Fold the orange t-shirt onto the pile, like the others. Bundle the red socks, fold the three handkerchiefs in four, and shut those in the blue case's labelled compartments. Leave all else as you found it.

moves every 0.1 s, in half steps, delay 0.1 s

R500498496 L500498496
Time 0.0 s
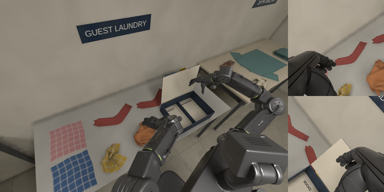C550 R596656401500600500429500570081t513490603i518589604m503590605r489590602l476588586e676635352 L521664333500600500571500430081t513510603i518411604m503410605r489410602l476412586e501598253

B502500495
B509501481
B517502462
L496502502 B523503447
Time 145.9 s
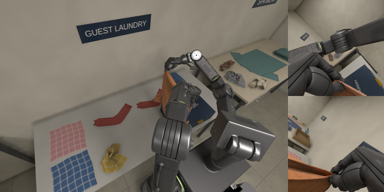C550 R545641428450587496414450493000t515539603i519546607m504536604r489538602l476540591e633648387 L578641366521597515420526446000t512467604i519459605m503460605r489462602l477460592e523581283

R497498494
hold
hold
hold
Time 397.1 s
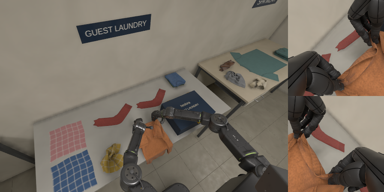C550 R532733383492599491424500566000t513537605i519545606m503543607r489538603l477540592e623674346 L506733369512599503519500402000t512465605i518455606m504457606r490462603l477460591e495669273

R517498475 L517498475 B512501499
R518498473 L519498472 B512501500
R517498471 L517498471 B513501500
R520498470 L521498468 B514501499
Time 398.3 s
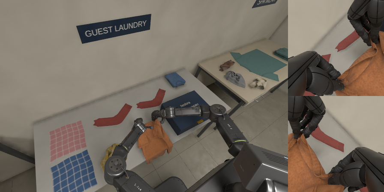C550 R532733384491599491425499566000t513537605i519545606m503543607r489538603l477540592e627672363 L507733369512599503519501402000t512465605i518455606m504457606r490462603l477460591e477665279

R523498460 L524498463498498499500 B518501499
R524498463498498499500e518494501 L526498464 B518501499
R524498463 L526498464 B518501499
R524498463 L525500461 B518501499
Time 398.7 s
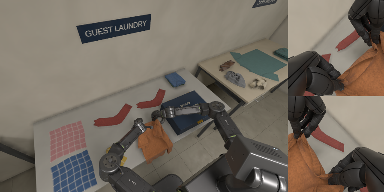C550 R532733383492599491425500566000t513537605i519545606m503543607r489538603l477540592e627672371 L507733369512599502520500402000t512465605i518455606m504457606r490462603l477460591e469665283

R524498463 L523498460 B518502499
R524500463 L522500462e492500486 B517502499
R524500463 L522500462e494500490 B517501499
R524498463 L524500463e494500490 B517501499
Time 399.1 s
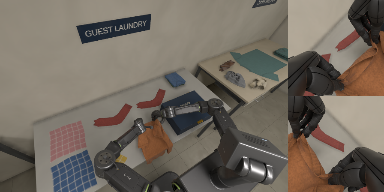C550 R532733383492599491425500566000t513537605i519545606m503543607r489538603l477540592e628673376 L507733369512599502519500402000t512465605i518455606m504457606r490462603l476460591e464666286

R525498466 L525498466e494500490 B517501499
R522500466 L522498466e496504491 B516501499
R519500467 L520498465e496504491 B516501500
R519500467 L519498467e494500490 B515501500
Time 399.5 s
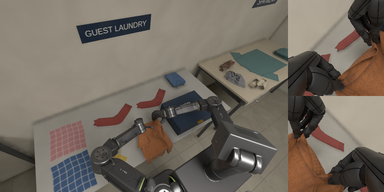C550 R532733384492599491425500566000t513537605i519545606m503543607r489538603l477540592e628673380 L507733369512599502519500402000t512465605i518455606m504457606r490462603l477460591e460666290

R518498469 L519500467 B514501499
R520498470 L519500472 B513501499
R519498472 L519498472 B513501499
R518498473500498500500 L518498473 B513501500
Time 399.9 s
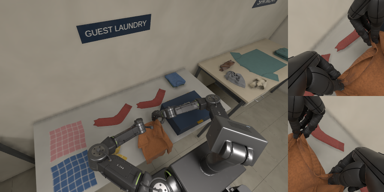C550 R532733383492599491425500566000t513537605i519545606m503543607r489538603l477540592e627674385 L507733369512599502519500402000t512465605i518455606m504457606r490462603l477460591e456666293

R514500476 L514498476 B512501500
R515500479 L513500478500500500500 B510501499
R513500478 L513500478 B509501499
R514498480 L515498479 B509501500
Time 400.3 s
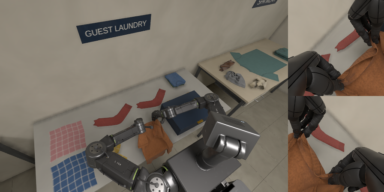C550 R532733383492599491425500566000t513537605i519545606m503543607r489538603l477540592e627675389 L507733369512599502519500402000t512465605i518455606m504457606r490462603l477460591e452667296

R511498481 L513498482 B508501500
R508498486 L508500486 B506500499
R508498486 L507500488 B505500499
R509498489 L507498488 B505500500
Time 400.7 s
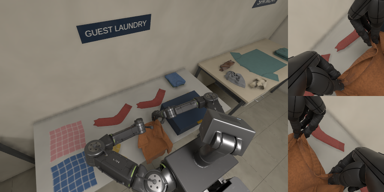C550 R532733383492599491425500566000t513537605i519545606m503543607r489538603l477540592e626675391 L507733369512599502519500402000t512465605i518455606m504457606r490462603l477460591e450668298

R508498491 L506498490 B504501500
L502500492
R501500494
hold
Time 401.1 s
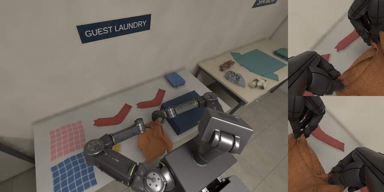C550 R532733383492599490425500566000t513537605i519545606m503543607r489538603l477540592e626675392 L507733369512599502519500402000t512465605i518455606m504457606r490462603l477460591e449668299

hold
hold
hold
hold
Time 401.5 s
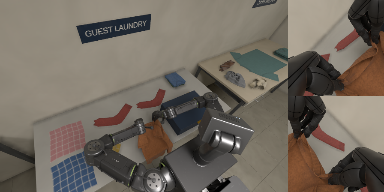C550 R533733383492599490425500566000t513537605i519545606m503543607r489538603l477540592e626676392 L507733369512599502519500402000t512465605i518455606m504457606r490462603l477460591e449668299

hold
hold
R496506507 L496506507
R488516516499500497500 L488516516498500499500
R482524527498500496500 L482526527496500500500
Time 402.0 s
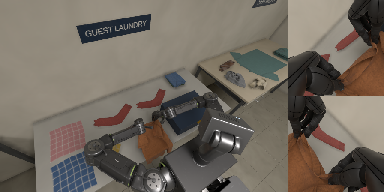C550 R532734384492599490425500566000t513537605i519545606m503543607r489538603l477540592e625676392 L507734370512599502519499402000t512465605i518455606m504457606r490462603l477460591e449669299

R477530531496500495500 L477530531494500499500
R477532535496500495500 L475532534
R474534536496500495500 L474534536496498500500
R475534539498500496500 L473536538496498500500
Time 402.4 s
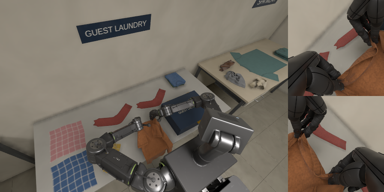C550 R528740389495599488425504566000t513537605i519545606m503543607r489538603l477540592e622677392 L503740375513599499518496402000t512465605i518455606m504457606r490462603l477460591e451670301

R473536538498500496500i495469482 L474536541494498499500
R474536541499500495500 L474536541494500499500e519504532
R474536541497500494500 L474536541496500500500
R474536541496500495500e456504500 L475536539496500500500
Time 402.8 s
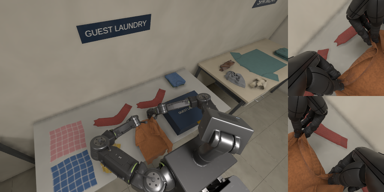C550 R523747397499599485425509565000t514537605i519545606m503543607r489538603l477540592e614680392 L498747383514599494519492402000t512465605i518455606m504457606r490462603l477460591e454672307

R475536539496500495500 L475536539496498500500
R477536540498500496500 L477536540494500499500
R477536540498500496500 L477536540494500499500
R477536540498500496500 L477536540494500499500
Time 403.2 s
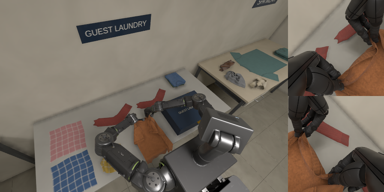C550 R519753404501598483425512565000t514537605i519545606m503543607r489538603l477540592e608680392 L494753390515598491519488403000t512465605i518455606m504457606r490462603l477460591e457674311

R477536540496500495500 L477536540496498500500
R477536540497500494500 L477538540496500500500
R477538540 L477538540496500500500
R477540540497500494500 L475538539493500500500
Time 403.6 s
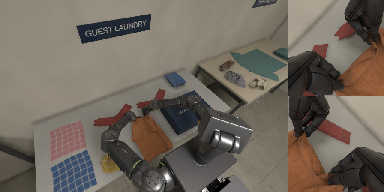C550 R515760411505598480425517564000t514537605i519545606m503543607r489538603l477540592e600683390 L490760397516598487519484403000t512465605i518455606m504457606r490462603l476460591e463678317

R478540538497500494500 L478540538493500500500
R479538536495500493500 L479538536493500500500
R481536533497500494500 L481538533493500500500
R483532529496500495500 L483532529494498499500
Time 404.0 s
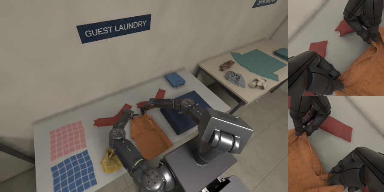C550 R511767418508597477426522563000t514537605i519545606m503543607r489538603l477540592e589688386 L486767404516597482518479404000t512465605i518455606m504457606r490462603l477460591e472684323

R487528522 L487528522496498500500
R493518512499502497500 L493518512
L499508502499500502500
hold
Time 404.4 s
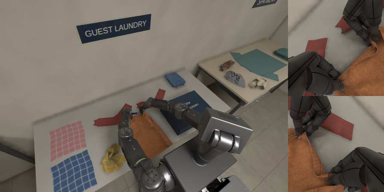C550 R509772423510596474427525563000t514537605i519546607m503543607r489538603l477540592e576693378 L483772408517596479519476405000t512465605i518455606m504457606r490462603l477460591e484691328

hold
hold
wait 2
R505496496
hold
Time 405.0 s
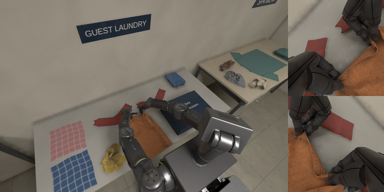C550 R509772423511596475427525564000t514537605i519546607m503543607r489538603l477540592e576693378 L484772409517596479519476405000t512465605i518455606m504457606r490462603l477460591e484691328

hold
R505496496
L500498496
hold
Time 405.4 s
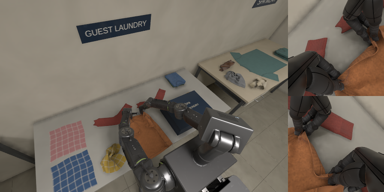C550 R509772423510596475427525564000t514537605i519546607m503543607r489538603l477540592e577693379 L483772409517596479519476405000t512465605i518455606m504457606r490462603l477460591e484691328

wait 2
Rt507544469i495472484m501486491r500501500l500501500 Lt507458470i497525486m501513492r500499500l500499501
Rt503526485i497484492m500495495r500507500l498506501 Lt504474486i498513493m500504496r499493500l499494501
Rt500500497i498501498m500508499r500511500l499513500 Lt501499497i499498498m500493498r500489500l499488501
Rt499487500i498511500m500512500r500517501l500513500 Lt500511500i500491499m501489500r500488500l500483500
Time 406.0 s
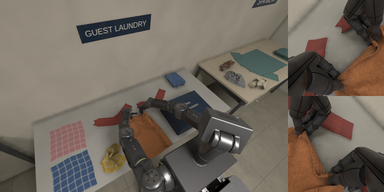C550 R509772423511596475427525564000t514537605i520546606m503545606r489543602l475545593e577693379 L483772409517596479519476405000t512464604i517453606m503454605r489456602l476455592e484691328

Rt498485499i497510499m501511499r500511500 Lt501513500i500491499m501490500r501492499l501488500
Rt499484500i498509499r500507499l500506499 Lt501514501i500491500r500493500l501494499
Rt500493500i499502499m500502499r500502499l501503500 Lt500506500i500497500m500498500
Rt500499500i500499500 Lt500501500
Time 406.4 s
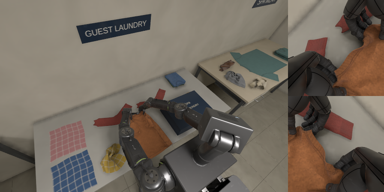C550 R509772423511596475427525564020t512523604i517556605m504556605r489554602l476555592e577693379 L483772409517596479519476405020t513477604i517444605m504445605r490447602l477444592e484691328

Rt501503500i501500500r500499500l501500500 Lt500497500i500499500l500501500
Rt501515496i500495498m500497499r500496500l500497500 Lt501490498i500503499m500502499r500503500l500503500
Rt502524491i500490496m500494498 Lt501483495i500507498m500504498
Rt503524490i500488496m500494498l500497500 Lt502480492i500510497m500505498
Rt502514494i500492498 Lt501487495i500506498r500502500l500502500
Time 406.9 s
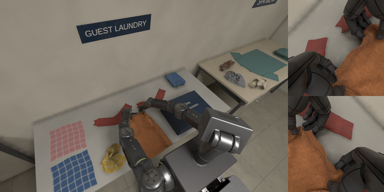C550 R509772423511596475427525564005t513534601i517551603m503553604r489552602l477554592e577693379 L483772409517596479519476405010t513469603i518447604m504446604r489448602l476446592e484691328

Rt501505499i500495500m500498500r500499500l500498500 Lt500497499i500502500m500502500
Rt500500501i499497500m500499501r500498500l500498500 Lt500502502i500500501m500500501
Rt500498502i500498500r500497500l500497500 Lt499504502i500499501r500502500l500501500
Rt500497502r500497500l500497500 Lt499505503l500502500
Rt500496502i500499500r500497500 Lr500502500
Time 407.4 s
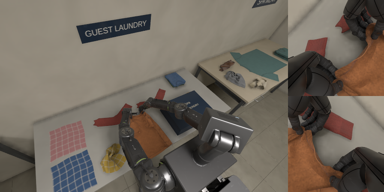C550 R509772423511596475427525564000t514538601i518550604m503550604r489549602l477550592e577693379 L483772409517596479519476405003t514464602i518449604m503449604r489450602l476448592e484691328

Rt499496501l500498500 L503496495t500504501i500499500r500502500
Rt499496501i500501500 Lt500502501l501502500
Rt500496501 L503496495i500499501
Ri500501501m500501501 Lt500502501
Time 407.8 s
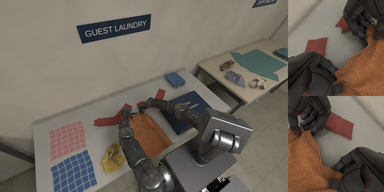C550 R509772423511596475427525564003t513534603i518550604m503550604r489547602l477548592e577693379 L483772408517596479519476405007t513468603i518448604m504449604r489452602l477450592e484691328

Rt500498501i500501501
Rt500498501 Lr500501500
R502496497 L502496497
R499492502502500504500r500499500 L500492500504500500500
R496488507507500508500 L497488505509500501500
R497480512511500513500l500499500 L491480508516500505500
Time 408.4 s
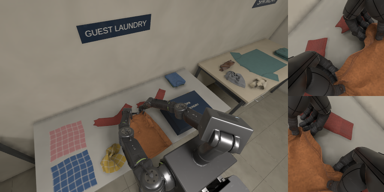C550 R509772423510596475427524564008t513530604i518551605m503551605r489546602l477548592e577693379 L483772409517597480519477405009t513470604i518448605m504449604r489453602l477451592e483691328

R499474513516500516500 L488472509522500506500
R504460514515500518500 L485460505522500506500e453468482
R507450511513500517500t500494500i500503500m500504500r500509500l500506500e552470535 L487450499521500503500
R516440505510500515500 L486440488517500503500
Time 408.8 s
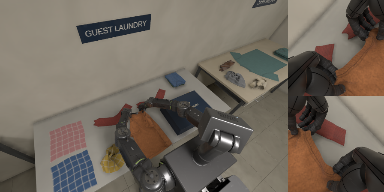C550 R508768426502599483425513565009t513530604i518551605m503551605r489546602l477547592e584691383 L481768411514599490519488403010t513470604i518448605m504449604r489453602l477451592e478688325

R526434499509498512500i500503500 L487434474515500502500
R539430488509494508500l500505500 L487432458512506503500
R550430478507488504500 L489432443507514504500
R563434467505480499500 L489436427501522505500
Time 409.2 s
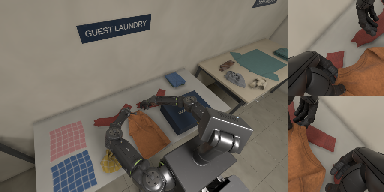C550 R511757427494599490424502565018t513524604i518554605m503555605r489554602l477554592e596684390 L478757409512599500519498402010t513470604i518448605m504449604r489453602l477451592e466678320

R571436461503474495500 L490440413496528507500e438444432
R580440454503470490500e587450513 L490444402493532508500e443442430
R585440450503470490500e586448508 L491446396493532508500e449444424
R586440448502470489500 L492446394493532508500t499504500m500498501r500494500l499495500
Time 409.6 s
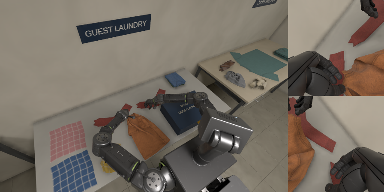C550 R523746421497600493416501554018t513524604i518554605m503555605r489555602l477556592e612676393 L476747395507600499504499400009t513470604i518448605m504449604r489453602l477452592e454669308

R587440446502470489500 L493448392492532507500t499506500i500498500m500497501r500492500l500493500
R586442448503468488500 L493446392491534508500l500493500
R583442449503468490500 L495448393491534508500t500503500m500498500r500496500
R581446452502468489500 L497448394492532507500l500498500
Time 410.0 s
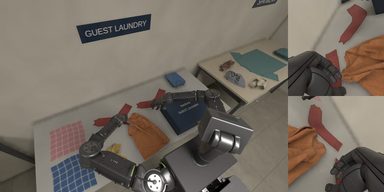C550 R538736412504600496408505538018t513524604i518554605m503555605r489555602l477556592e628668392 L474737377502600495485495401016t512475604i518446605m504446605r489447602l477445592e446660292

R580448454501470491500 L501448394493532505500e482470407
R576452456498470492500 L504446394494532503500e488472405
R575454458498470492500 L508448394492532502500e494482406
R571456461497468494500e559480474 L511450398492532502500e499492407
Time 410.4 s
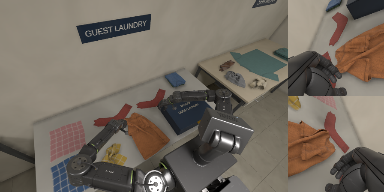C550 R553725403510600499402510519018t513524604i518554605m503555605r489555602l477556592e645661387 L474727356496600492465491407018t512476604i518446605m503445605r489445602l477444592e442654271

R568460463499470495500 L511454402493530500500e504500414
R559462467499474495500 L509456413493526500500e506502418
R549470471499480495500 L508462426495520501500
R534480481498486496500 L506476450496514500500
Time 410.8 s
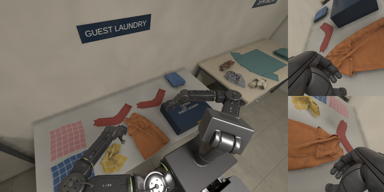C550 R563719398512599501401512504018t513524604i518554605m503555605r489555602l477556592e653659382 L475720341493599490451488413018t512476604i518446605m503445605r489445602l477444592e442654258

hold
hold
hold
hold
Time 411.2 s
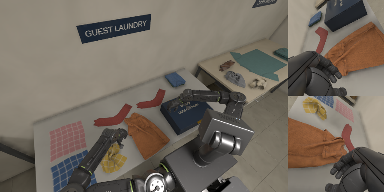C550 R568717395513599500401513498018t513524604i518554605m503555605r489555602l477556592e656659380 L476717335493599489446487417018t512476604i518446605m503445605r489445602l477444592e443655252

hold
hold
hold
L500500500
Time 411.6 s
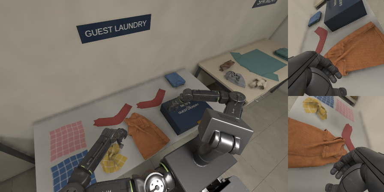C550 R568717395514599500401514498018t513524604i518554605m503555605r489555602l477556592e656659380 L475717335493599489446487417018t512476604i518446605m503445605r489445602l477444592e443655252

hold
hold
hold
hold
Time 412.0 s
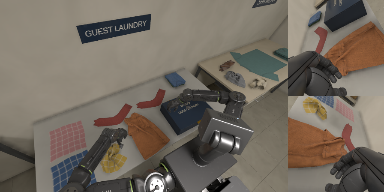C550 R568717395514599500401514498018t513524604i518554605m503555605r489555602l477556592e656659380 L475717335493599488446487417018t512476604i518446605m503445605r489445602l477444592e443655253

R498510483500496500500t500494500i500506500m500505500r500506500l500506500 L507510511502492501500t500505500i500495500m500495500r500495500l500495500
R495522469500490500500t500490500i500510500m500509500r500510500l500510500 L513524526503484499500t500510500i500490500m500490500r500490500l500490500
R490534453500482500500 L520538542505474499500t500509500i500491500m500491500
R489540447499476502500t500495500i500505500 L522544550507466500500
R487544439499472502500m500502500 L524550558510462499500
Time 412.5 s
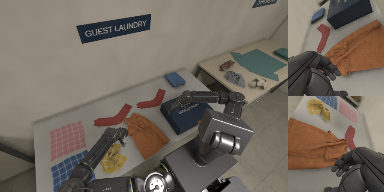C550 R566721390514599501401514491035t513515604i518563605m503563605r489564602l477565592e655661381 L477722340494599489455488411035t512484604i518437605m503437605r489436602l477435592e442655260

R487548435500472504500 L528552560510460499500
R487550430501472503500 L528554563511460497500
R487550430501472503500 L530554564511460497500
R486550432499472502500 L530556564511460497500
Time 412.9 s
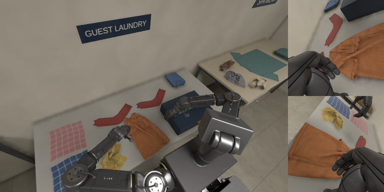C550 R564730379512599504404512474037t513515604i518564605m503564605r489564602l477566592e651664383 L482731351497600493477492403037t512485604i518436605m503436605r489435602l477434592e442659273

R485552434498472503500 L531556562511460497500
R484558435498472503500e461524519 L530560559512458500500
R486564441498474503500 L532564556512458500500
R486572448498476503500 L534568552511458502500
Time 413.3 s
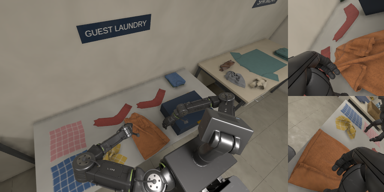C550 R561738369510599505409511460037t513515604i518564605m503564605r489564602l477566592e647668385 L487740361500600497498497400037t512485604i518436605m503436605r489435602l477434592e444666284

R487580455498478503500 L535572548509458501500
R485584461498478503500 L533572542509458501500e544574567
R487582467498480503500 L532572537508460502500
R489574471498484503500 L528564532508466502500
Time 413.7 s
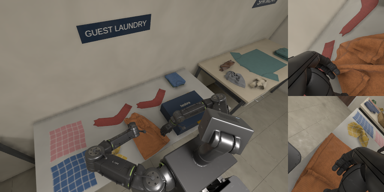C550 R558754360508600504417509446037t513515604i518564605m503564605r489564602l477566592e636677388 L493754371499600502526502404037t512485604i518436605m503436605r489435602l477434592e452682298

R492562474500488504500 L524554526506472501500
R494540483 L516534516
L508516507502492501500
R500504496500500500500
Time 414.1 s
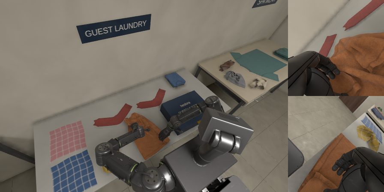C550 R556764357506600504420507440037t513515604i518564605m503564605r489564602l477566592e633682388 L497762376498600505540505409037t512485604i518436605m503436605r489435602l477434592e457689303

hold
L501498498
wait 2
R498500499
R497500501 L500500500
hold
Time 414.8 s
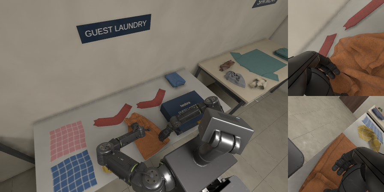C550 R556764357506600504420507440037t513515604i518564605m503564605r489564602l477566592e632682388 L497763376498600505541505409037t512485604i518436605m503436605r489435602l477434592e458689303

hold
L499498497
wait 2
R499504497 L501504498
R501508498 L501510498
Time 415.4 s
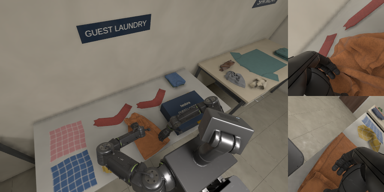C550 R556764357506600504420507440037t513515604i518564605m503564605r489564602l477566592e632682388 L497763376498600505541505409037t512485604i518436605m503436605r489435602l477434592e458689303

R501516498 L503518499
R501520498 L504522498
R499522497 L504526498
R499522497 L503528495e510512506
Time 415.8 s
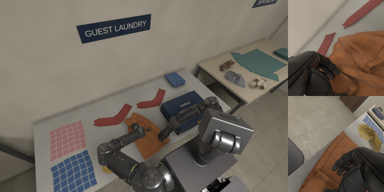C550 R556767357506600504420507440037t513515604i518564605m503564605r489564602l477566592e631684388 L497766376498600505541505409037t512485604i518436605m503436605r489435602l477434592e459692304

R501524498 L502528497
R501524498 L504526498
R501520498 L504522498
R501514498 L502516497
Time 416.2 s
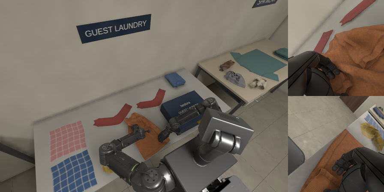C550 R556772357506600504420507440037t513515604i518564605m503564605r489564602l477566592e630686388 L498771376498600505541505409037t512485604i518436605m503436605r489435602l477434592e461694304

L501510498
R499502497 L501504498
hold
hold
